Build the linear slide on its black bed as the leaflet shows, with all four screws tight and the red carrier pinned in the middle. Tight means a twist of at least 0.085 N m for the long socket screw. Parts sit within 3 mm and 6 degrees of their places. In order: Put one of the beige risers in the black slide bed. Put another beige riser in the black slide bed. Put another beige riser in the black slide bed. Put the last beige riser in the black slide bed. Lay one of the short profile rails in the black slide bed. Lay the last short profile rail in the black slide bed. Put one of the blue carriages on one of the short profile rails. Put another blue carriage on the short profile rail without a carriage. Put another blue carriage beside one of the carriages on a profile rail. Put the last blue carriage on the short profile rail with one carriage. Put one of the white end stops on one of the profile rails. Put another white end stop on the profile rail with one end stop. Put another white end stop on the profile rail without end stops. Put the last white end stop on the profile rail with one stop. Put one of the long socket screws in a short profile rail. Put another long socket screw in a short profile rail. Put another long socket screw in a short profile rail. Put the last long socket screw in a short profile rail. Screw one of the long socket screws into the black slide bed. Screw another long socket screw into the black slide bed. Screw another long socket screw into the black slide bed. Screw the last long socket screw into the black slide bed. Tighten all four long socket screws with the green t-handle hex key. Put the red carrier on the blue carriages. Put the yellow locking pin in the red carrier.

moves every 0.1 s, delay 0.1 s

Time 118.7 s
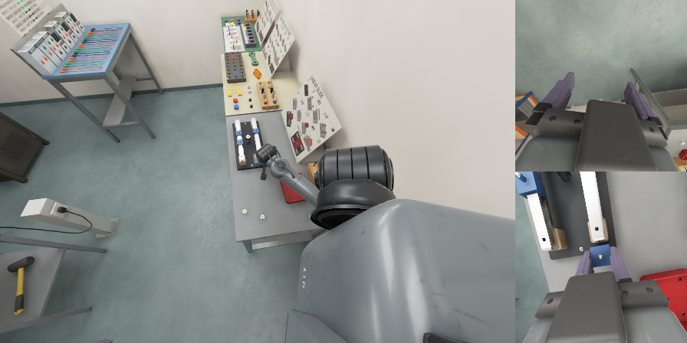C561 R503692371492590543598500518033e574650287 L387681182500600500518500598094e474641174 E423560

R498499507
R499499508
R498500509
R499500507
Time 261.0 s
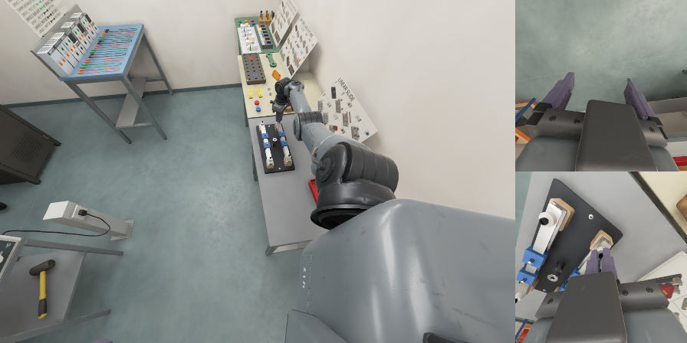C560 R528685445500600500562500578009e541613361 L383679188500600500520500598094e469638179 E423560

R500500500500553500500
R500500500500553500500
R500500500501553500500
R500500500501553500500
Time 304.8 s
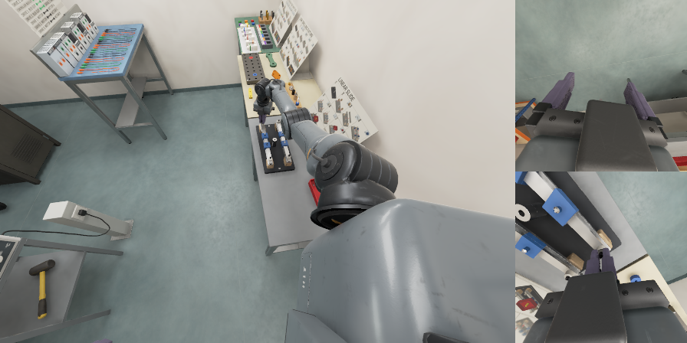C560 R503684441500600500410500544009e531610361 L383679188500600500520500598094e469638179 E423560

R500500501500558500500
R500500501500558500500
R499500501500557500500
R499500501501557500500
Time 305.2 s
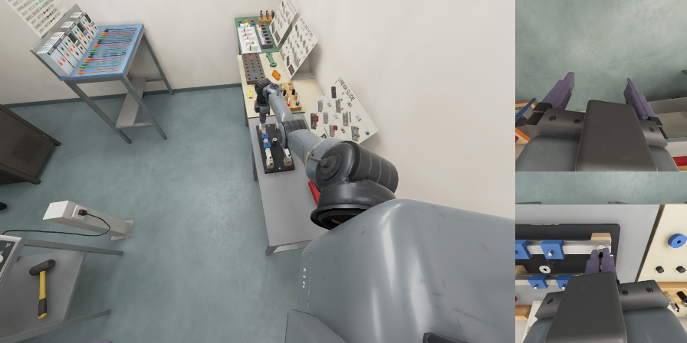C560 R503684441500600500487500599009e527618356 L382679188500600500520500598094e469638179 E423560

R499500501501558500500
R500500501501558501500
R499500501500558501500
R499500501500558500500
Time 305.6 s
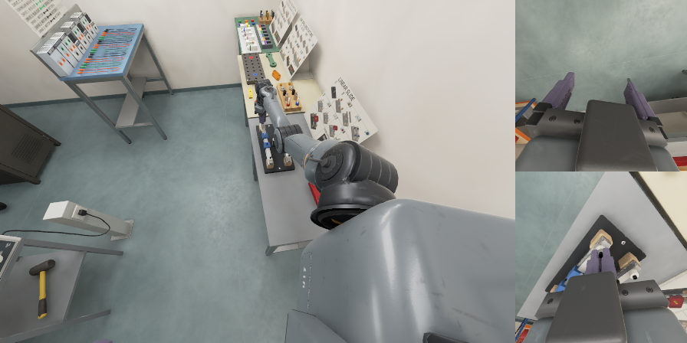C560 R503684441500600500560500580009e525620354 L382679188500600500520500598094e469638179 E423560

R500500501500558500500
R500500501501557500500
R500500501501557500500
R500500501500558500500
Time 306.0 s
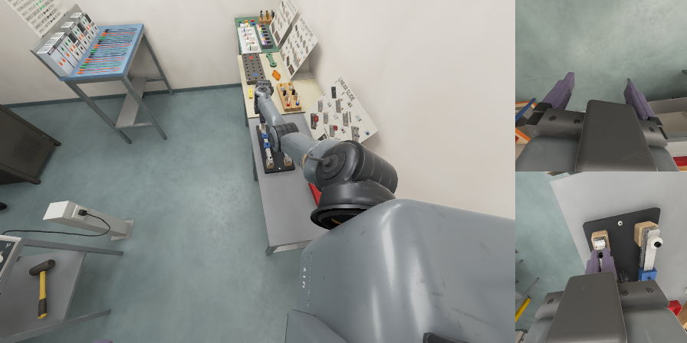C560 R503684441500600500600500505009e521618354 L382679188500600500520500598094e469638179 E423560

R500500501500558500500e487478510
R500500501501558500500
R500500501501558500500
R500500501500557500500
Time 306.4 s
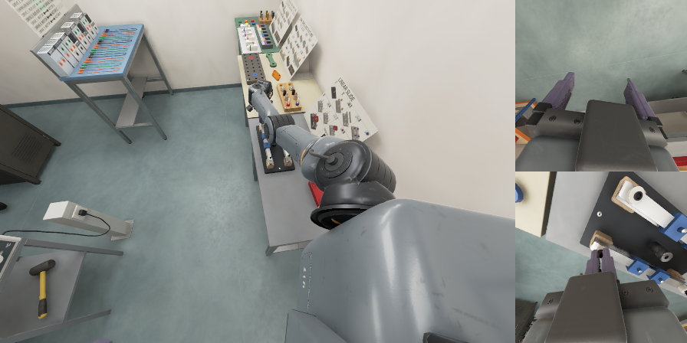C560 R503684441500600500566500425009e516610358 L382679188500600500520500598094e469638179 E423560

R500499501500557500500
R501499501501557500500
R501499501501557500500e500494503
R500499501500557500500e500498501
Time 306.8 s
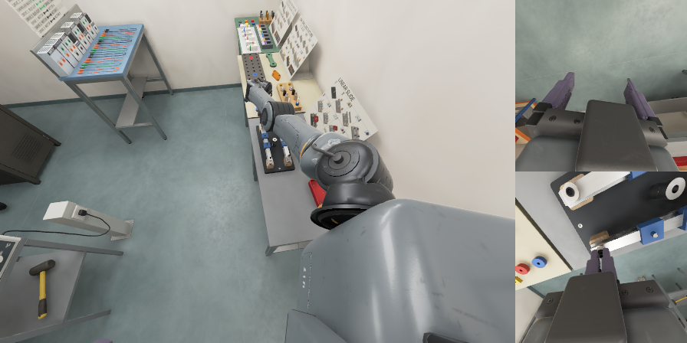C560 R503684441500600500474500404009e514601362 L382679188500600500520500598094e469639179 E423560

R500499501500554500515e500501499
R500499500500535500510
R500499500500515500500
hold
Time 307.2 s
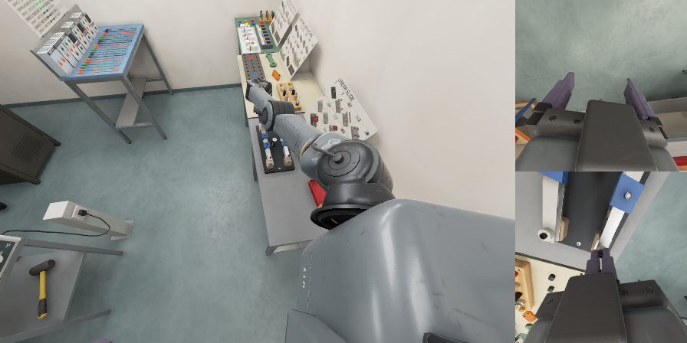C560 R503684441500600500421500439018e514601362 L382679188500600500520500598094e469638179 E423560

R500500500500501500500
hold
hold
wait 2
R500500500500475500500
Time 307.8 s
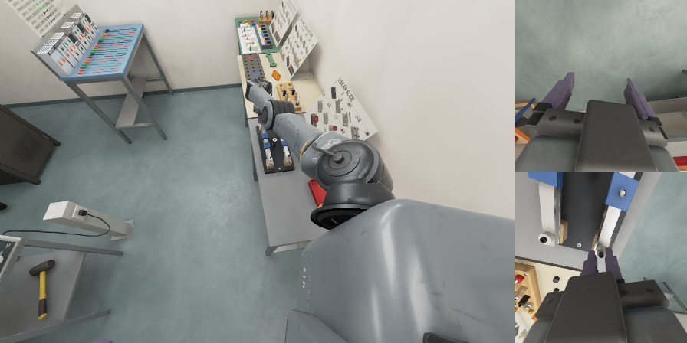C560 R503684441500600500420500441019e514601362 L383679188500600500520500598094e469638179 E423560

R500500500500450500500e501517493
R500501500500442500500
R500502499500441500500
R500500500500441500500
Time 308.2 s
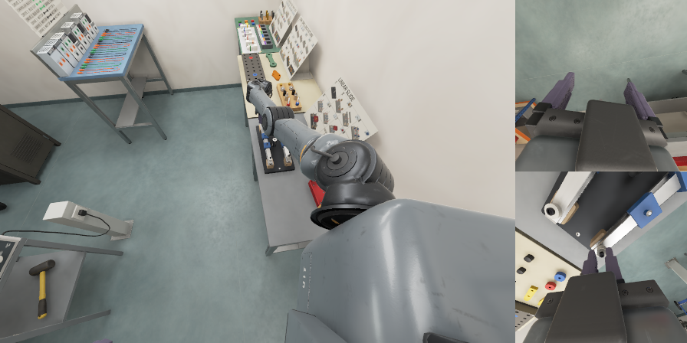C560 R503684441500600500478500402019e515608359 L383679188500600500520500598094e469638179 E423560

R500500500500442500500
R500500500500442500500
R500501500500442500500
R500501500500442500500
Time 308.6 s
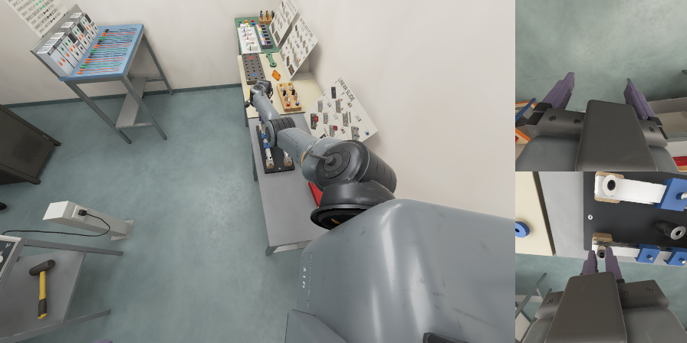C560 R503684441500600500554500416019e518615356 L383679188500600500520500598094e469638179 E423560

R500500500500442500500
R500500500499442501500
R500500500499442501500
R501500501500442500500
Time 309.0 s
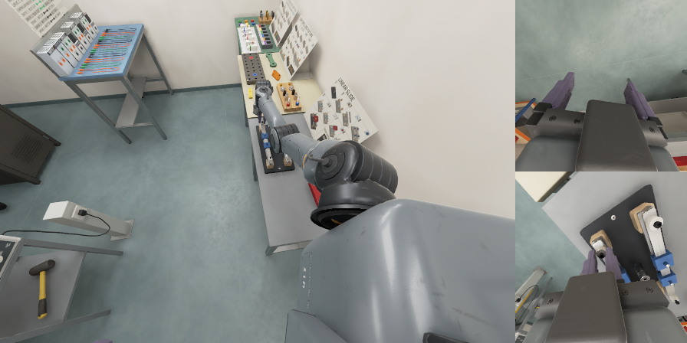C560 R503684441500600500600500501019e524620354 L383679188500600500520500598094e469638179 E423560

R500500500500442500500
R500500500500443500500
R500500500500443500500
R500500500500442500500
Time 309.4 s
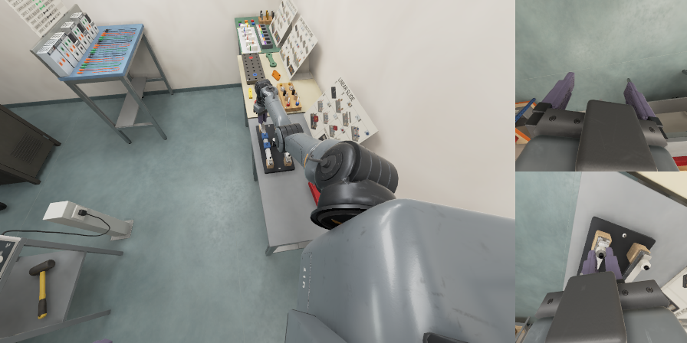C560 R503684441501600500562499579019e527619355 L383679188500600500520500598094e469638179 E423560

R500500500500442501500
R500500500499442500500
R500500500499442500500
R500499501500442501500
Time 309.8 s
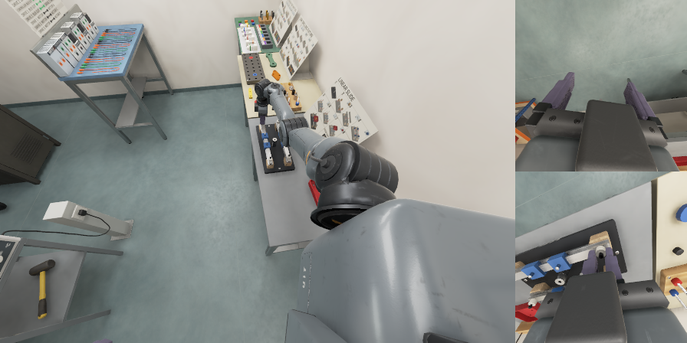C560 R503685441501600500477500597019e530612361 L383679188500600500520500598094e469638179 E423560

R500500500500447501482
R500500500500469500500
R500500500500497500500
R500500500500526500500
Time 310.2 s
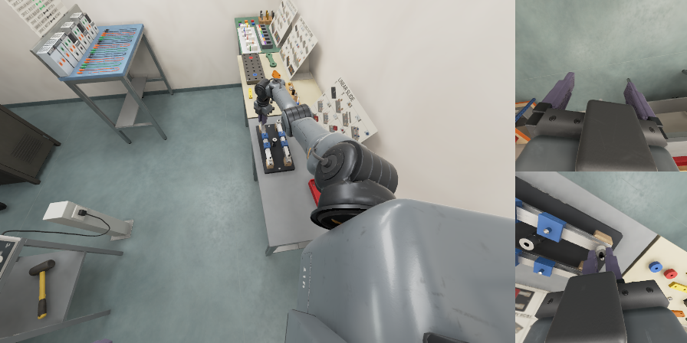C560 R503684441500600501426500567019e531607363 L382679188500600500520500598094e469638179 E423560

R500500500500548500500
R500500500500556500500
R500501499500557500500
R500501500500557500500
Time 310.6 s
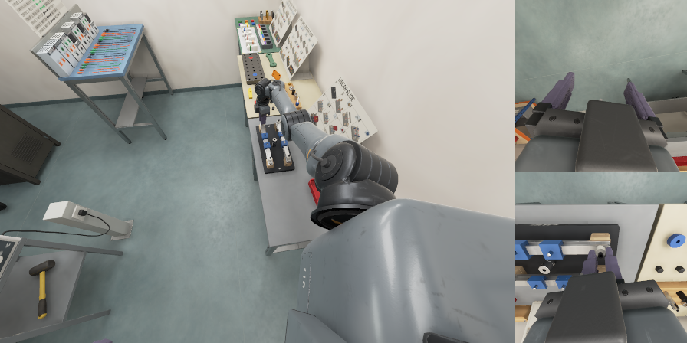C560 R503684441500600500487500599009e530614359 L383679188500600500520500598094e469638179 E423560

R499500501500557500500
R499500501500558500500
R499500501501558500500
R499500501501557500500
